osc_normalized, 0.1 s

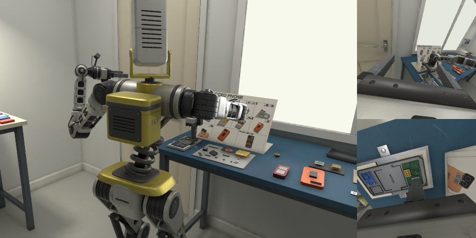R 470 -20 33, 1 0 -100, 99 -14 1, 0. L 315 341 362, 77 -64 -7, -64 -77 -1, 110. Base. Camera -806 -523 500, 87 41 -26, 44 -90 4

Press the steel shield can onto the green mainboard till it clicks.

[0.000, 0.000, 0.012, 0.000, 0.000, 0.000, 1.00, 0.000, 0.000, 0.000, 0.000, 0.000, 0.000, -1.00, 0.000, 0.000, 0.000]
